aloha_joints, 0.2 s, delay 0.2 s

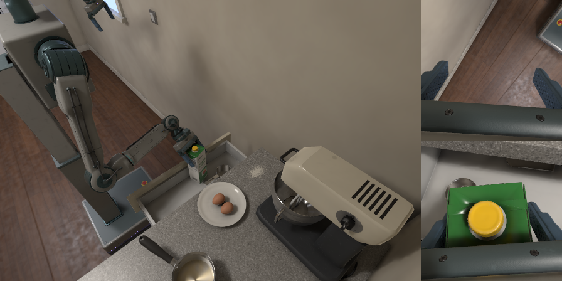R joints -17 24 115 -20 -90 -98, 378 -491 174, 20 -66 -72, -96 -28 -1, 88. L joints 2 110 133 -81 63 -19, 420 389 540, 26 -9 -96, -86 -47 -19, 110. Torso joints 929. Camera 13 -1096 1053, 40 55 -74, 78 -63 -4
[0.037, 1.923, 2.329, -1.409, 1.103, -0.324, 1.00, -0.299, 0.424, 2.010, -0.354, -1.566, -1.713, 0.80, 0.929]

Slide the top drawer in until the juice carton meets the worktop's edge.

[0.041, 1.915, 2.328, -1.411, 1.111, -0.325, 1.00, -0.307, 0.359, 2.036, -0.423, -1.572, -1.744, 0.80, 0.929]
